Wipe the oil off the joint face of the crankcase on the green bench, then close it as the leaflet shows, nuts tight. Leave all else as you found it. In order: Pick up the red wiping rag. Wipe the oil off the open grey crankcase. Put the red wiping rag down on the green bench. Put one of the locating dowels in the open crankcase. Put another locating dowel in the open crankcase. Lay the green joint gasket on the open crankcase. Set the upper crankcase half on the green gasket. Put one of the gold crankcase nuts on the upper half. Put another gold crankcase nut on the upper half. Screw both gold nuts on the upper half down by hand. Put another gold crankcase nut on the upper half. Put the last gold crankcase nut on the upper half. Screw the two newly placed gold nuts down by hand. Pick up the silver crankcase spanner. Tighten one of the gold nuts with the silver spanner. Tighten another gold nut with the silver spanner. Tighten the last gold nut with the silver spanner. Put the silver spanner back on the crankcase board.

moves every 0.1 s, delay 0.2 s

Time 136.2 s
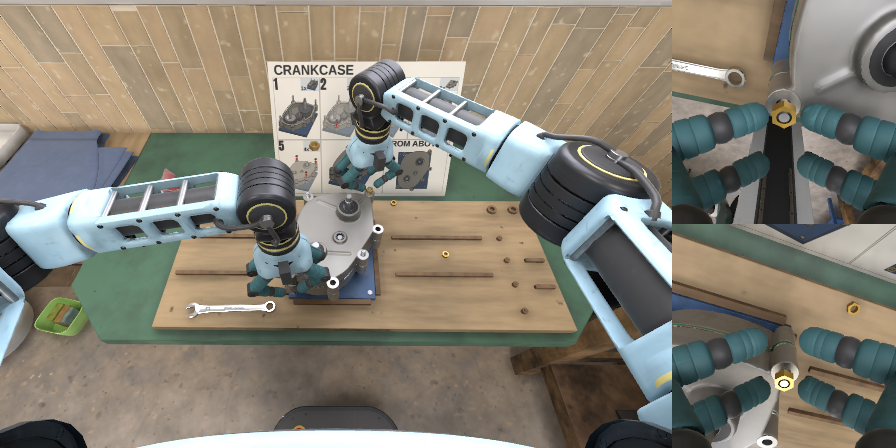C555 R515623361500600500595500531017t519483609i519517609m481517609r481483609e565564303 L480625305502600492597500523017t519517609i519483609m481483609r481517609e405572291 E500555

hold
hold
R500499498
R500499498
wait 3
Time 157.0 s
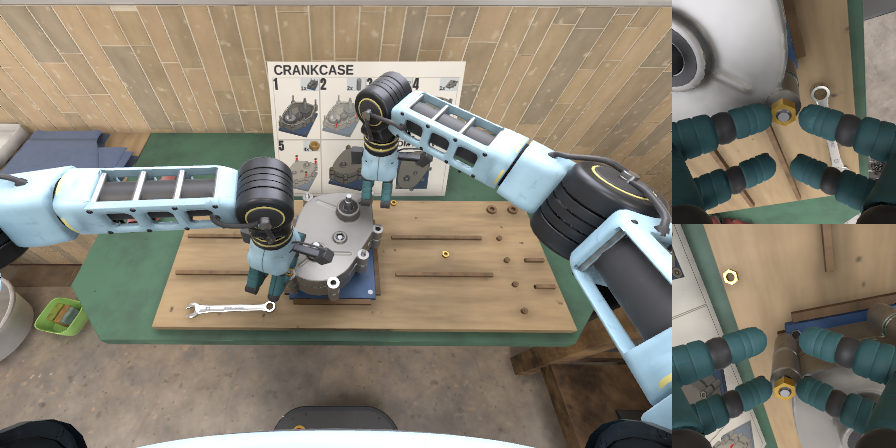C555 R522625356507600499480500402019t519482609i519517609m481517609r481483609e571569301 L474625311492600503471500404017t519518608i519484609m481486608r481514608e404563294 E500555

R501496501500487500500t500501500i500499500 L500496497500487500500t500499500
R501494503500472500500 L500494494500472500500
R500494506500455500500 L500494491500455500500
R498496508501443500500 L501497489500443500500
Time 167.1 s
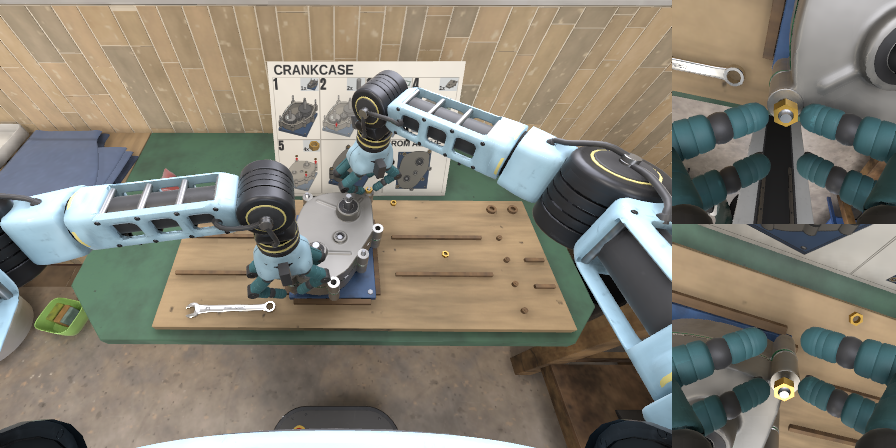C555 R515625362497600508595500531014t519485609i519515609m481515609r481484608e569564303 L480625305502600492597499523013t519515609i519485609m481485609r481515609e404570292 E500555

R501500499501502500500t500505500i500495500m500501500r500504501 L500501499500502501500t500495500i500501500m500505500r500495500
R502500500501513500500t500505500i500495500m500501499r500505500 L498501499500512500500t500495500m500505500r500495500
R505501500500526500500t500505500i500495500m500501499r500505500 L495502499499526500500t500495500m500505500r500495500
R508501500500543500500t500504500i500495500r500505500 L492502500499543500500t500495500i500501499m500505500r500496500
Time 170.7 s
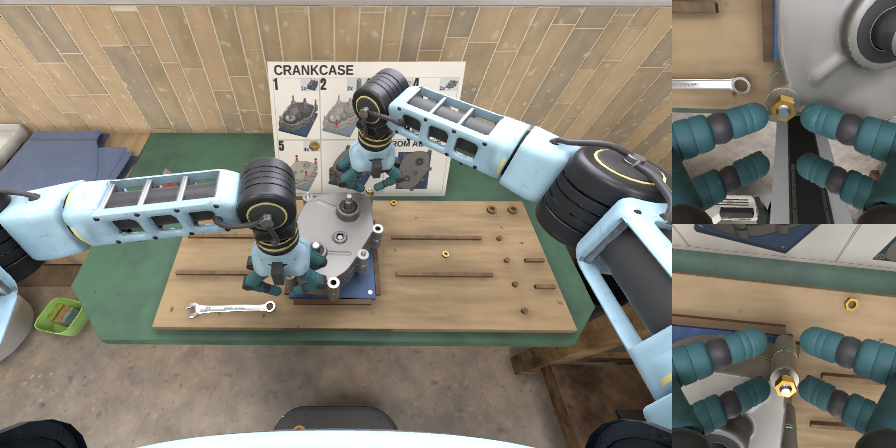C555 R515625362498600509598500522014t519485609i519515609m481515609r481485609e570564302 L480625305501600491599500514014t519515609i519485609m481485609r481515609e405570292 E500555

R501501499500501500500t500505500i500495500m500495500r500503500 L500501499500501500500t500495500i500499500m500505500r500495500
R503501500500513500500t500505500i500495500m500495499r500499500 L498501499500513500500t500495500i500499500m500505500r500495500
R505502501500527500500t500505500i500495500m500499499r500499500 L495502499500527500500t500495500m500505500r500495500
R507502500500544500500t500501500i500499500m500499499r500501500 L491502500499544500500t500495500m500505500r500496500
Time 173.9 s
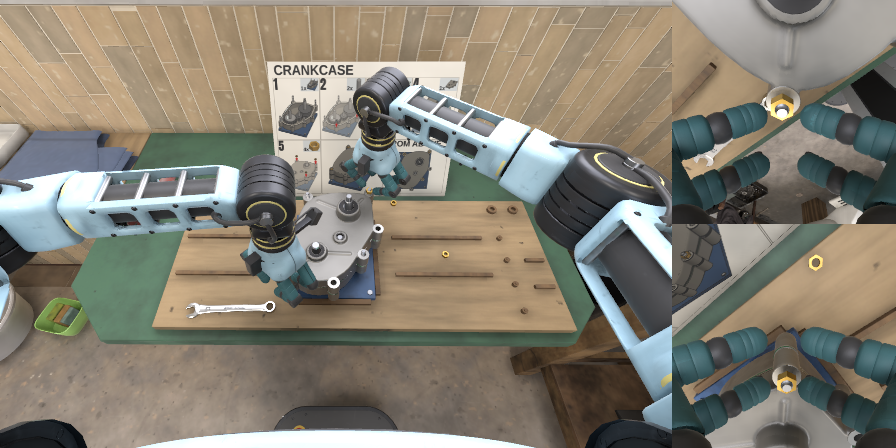C555 R519624362504600508590500456018t519483609i519517609m481517609r481483609e570565302 L476624305495600493586500449017t519517609i519483609m481483609r481517609e404566293 E500555

R493505499501451500500 L509506498500451500500
R496505498501468500500 L506506499500468500500
hold
R500501498500495500500
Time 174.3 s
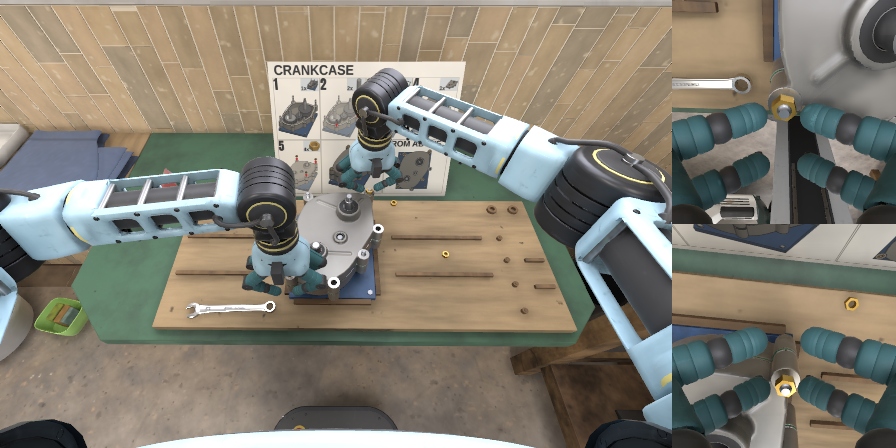C555 R515625362498600509597500522018t519483609i519517609m481517609r481483609e570564302 L480625305501600491599500514017t519517609i519483609m481483609r481517609e405570292 E500555

R501501499
L499501500500500500500
Rt500505500i500496501m500495500r500504501 Lt500496501i500505500m500505500r500495500
R500501500
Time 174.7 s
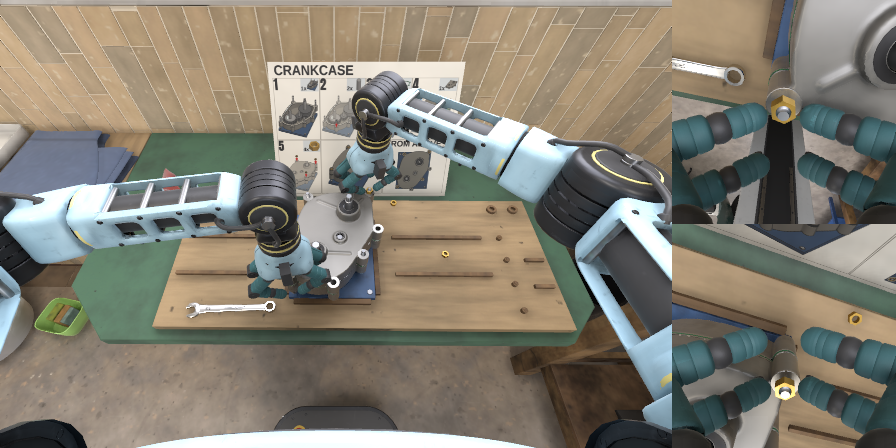C555 R515625362497600508595500531018t519483609i519517609m481517609r481483609e570564303 L480625305502600492597500522017t519516608i519483609m481483609r481517609e405570292 E500555

Rt500505500i500495500m500495500r500504501 L499501501t500496501i500505500m500505500r500495500
Rt500505500i500495500m500495500r500504501 Lt500496501i500505500m500505500r500495500
R500501499500502500500t500505500i500495500m500500499r500505501 L498501501500502500500t500496501i500501500m500505500r500495500
R502501499500512500500t500505500i500495500r500500499 L497501500500513500500t500495500m500505500r500495500
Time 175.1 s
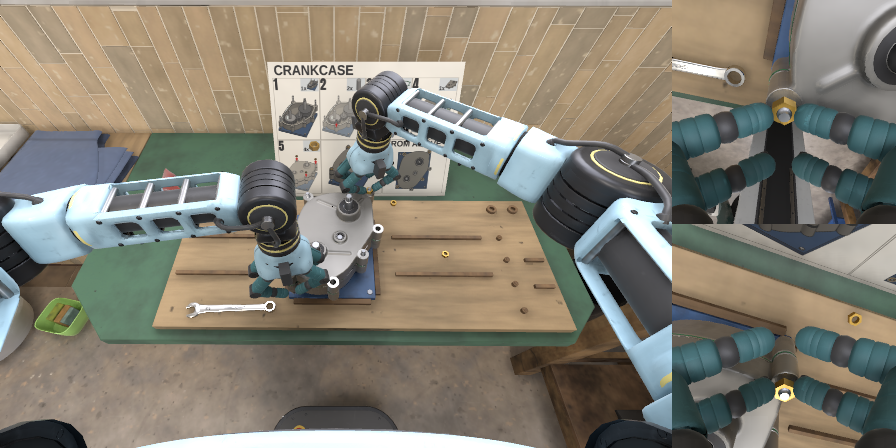C555 R515625362498600508595500531009t519488609i519513609m481513610r481487609e569564303 L480625305502600492597500522010t519513609i519487610m481488609r481512609e404570292 E500555

R504501500500526500500t500505500i500495500m500500499r500500499 L495502500500526500500t500495500m500505500r500495500
R507501500500543500500i500495500 L492502501499543500500t500499500m500503500r500497500e498492502
R509500499500556500500t500501499i500499499m500498499r500503499 L489501501499556500500t500500499i500505497m500502498r500498498e499488503
R510500497500564500500t500502497i500496496m500494497r500507497 L488502502499564500500t500497498i500509495m500505496r500495496
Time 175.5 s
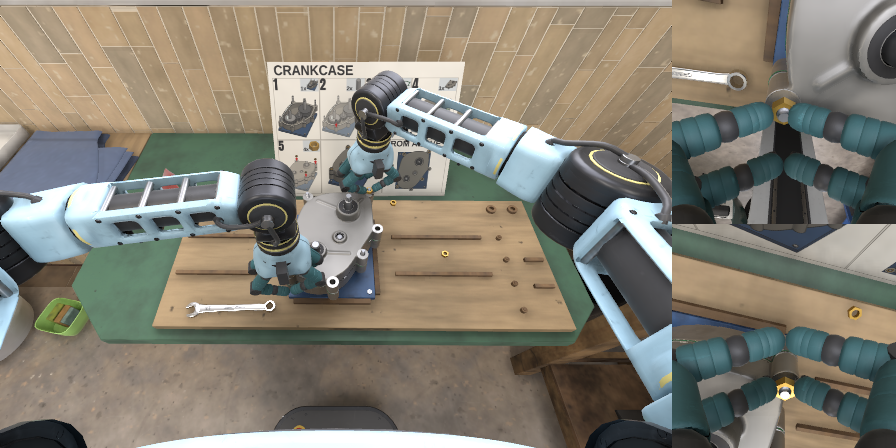C555 R516625363499600508599500513000t519494610i519508610m481514609r481487609e569565303 L479625306500600492600500505007t519509609i519486610m481493609r481507609e404568293 E500555

R510500495500567500500t500504496i500493494m500491495r500510495 L488502504499567500500t499495497i500510494m500507494r500493494
R508500493500568500500t500504497 L490501507499568500500i500507496m500506496r500494496
R507502491500568500500r500508496 L492503508499568501500
R505502490500568499500t500501499i500499499m500498499r500502500 L494503510499568500500t500495498
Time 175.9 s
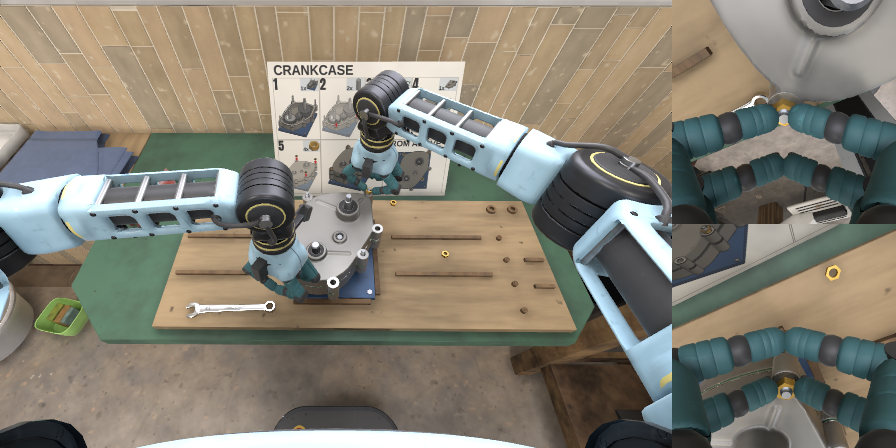C555 R519625362504600507582500443000t519495608i519506608m481512608r481491607e570566303 L475625307495600494577500436003t519510608i519490607m481495608r481505608e404564294 E500555

R503502489500566499500t500500499i500500499m500498500e497510498 L496503510500566500500
R501502490499559499500 L498503510500559500500m500505496
R500503491499549500500r500502500 L499503508500550501500t500497499i500504499m500503498r500497498
R499503494500532499500t500498500i500502500m500498499r500500501 L500503506500532501500t500499499i500502499m500501499r500499499
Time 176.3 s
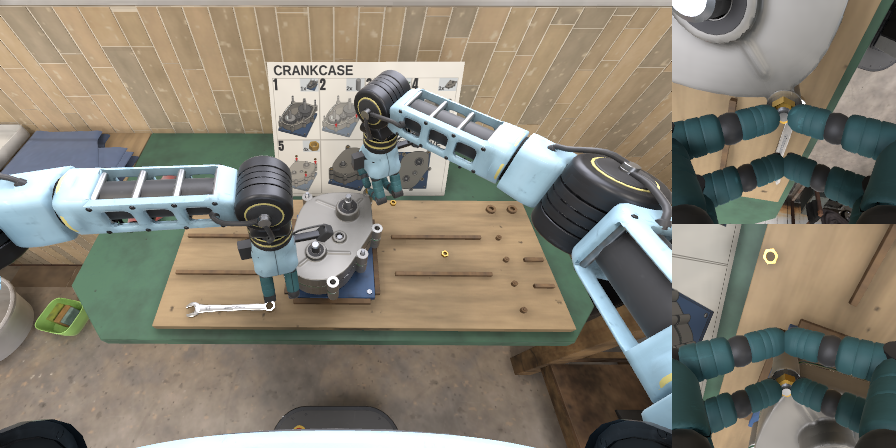C555 R521625359508600502516501401000t519494608i519507608m481513609r481491608e570568302 L473625310492600500508500400003t518509608i519490607m481494608r481506608e403562295 E500555

R498502497500516499500t500493501i500507501m500501500r500496501 L500503503500517501500t500501500i500499500m500499500r500501500
Rt500489501i500510501m500503500r500493501 Lt500503500i500497500m500497500r500503500
Rm500504501 Lt500505501i500495501m500495500r500505500
Rr500495501 Lt500508502i500491502m500491500r500509500
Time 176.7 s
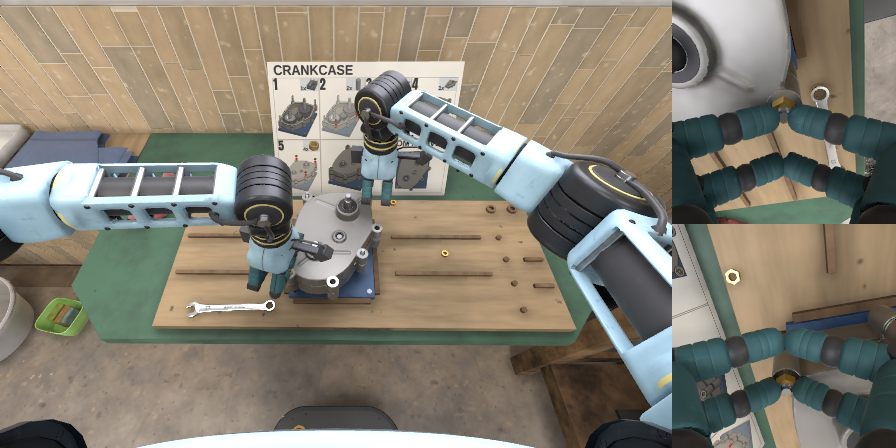C555 R521625357508600499480501402004t519490609i519510608m481514609r481489608e569569302 L473625312492600503472500404004t518510607i519490607m481493609r481507609e404561295 E500555

Rm500502501 Lt500505501i500496502r500508500
R500501499500500500500r500499500 Lt500502501
R500500499500499500500 L500499498500498500500
R501498501500488500500 L500497496500488500500i500500501
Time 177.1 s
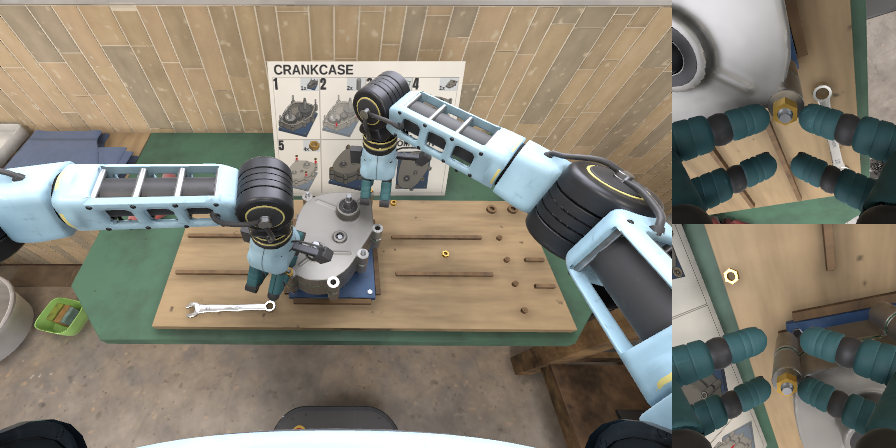C555 R521625357508600499480500402018t519483609i519517609m481517608r481483609e570569301 L474625312492600503471500404017t518517609i519483608m481485609r481515609e404561294 E500555

R501495503500474500500i500499500m500500501 L499494494500474500500i500500501m500499500
R500495506500456500500 L500494492500456500500
R499496508500444500500 L501496490500444500500
R497497509501436500500 L503499488500436500500
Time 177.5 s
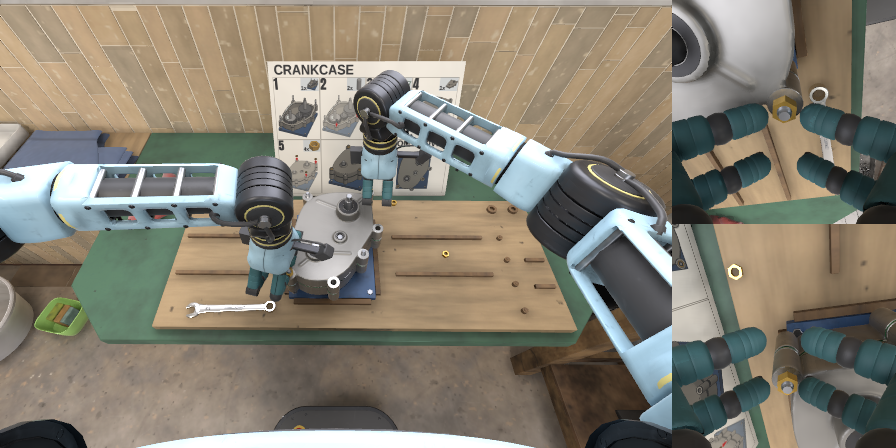C555 R522624357508600500497500400018t519483609i519517609m481517609r481483609e570568302 L473624311492600501489500401017t518516609i519483609m481484609r481516609e404561294 E500555

R495499508501433500500 L505500489500433500500
R493499507501432500500 L507500489500432500500
R492499506501432500500 L508499491500432500500e501505499
R491499504500433500500 L510500493500433500500e501506499
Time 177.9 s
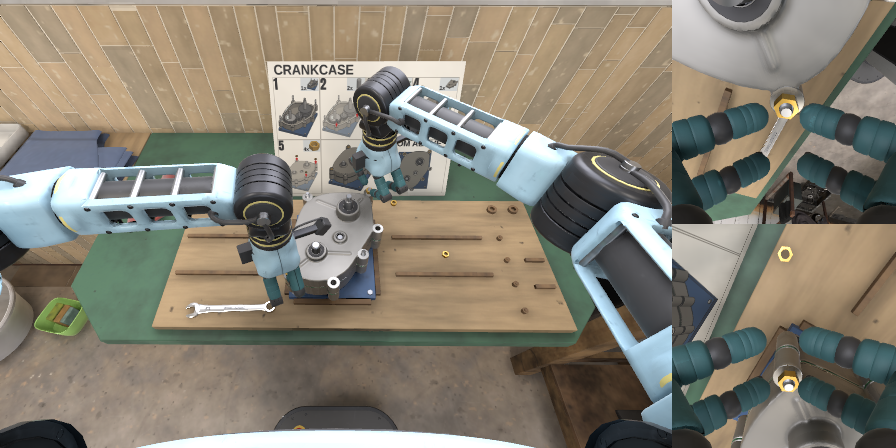C555 R520624361506600505566500425018t519483609i519516609m481517609r481483609e570565302 L474624307493600495559500419017t518516609i519483609m481483609r481517609e404564293 E500555

R490500502500434500500 L511500495500434500500
R490502500500441501500 L510503497500441500500
R492505498501450501500t500505500i500495500m500495500r500504500 L508506498500450500500t500495500i500504500m500504500r500495500
R495505498501468501500r500505500 L505506499500468500500i500505500m500505500
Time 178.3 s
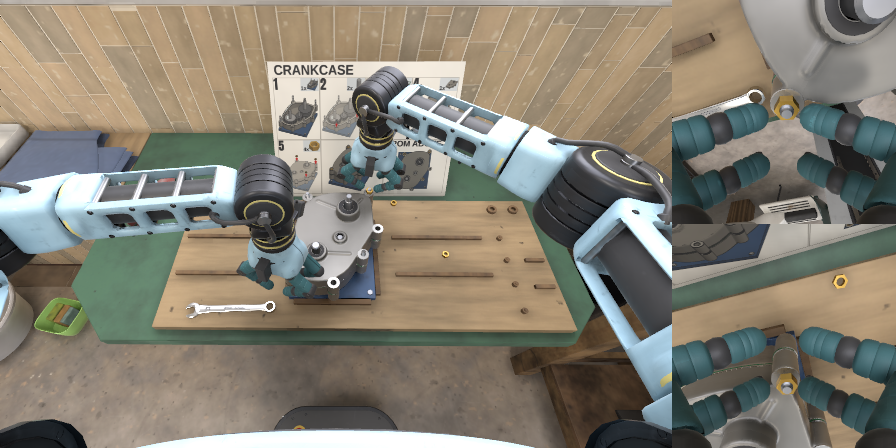C555 R517624362501600508600500494018t519483609i519516609m481517609r481483609e569564303 L478624305499600492599500486017t518516609i519484609m481483609r481517609e404567293 E500555

R498503498501484500500t500505500i500495500m500495500 L503503499500484500500t500495500r500495500
Rt500505500i500495500m500495500r500504501 Lt500502500i500505500m500505500r500495500
R500501499500501500500t500505500i500495500m500495500r500500501 L499501499500501500500i500505500m500505500r500495500
R502501499500513500500t500505500i500495500m500495500 L497502499500513500500i500499500m500505500r500495500
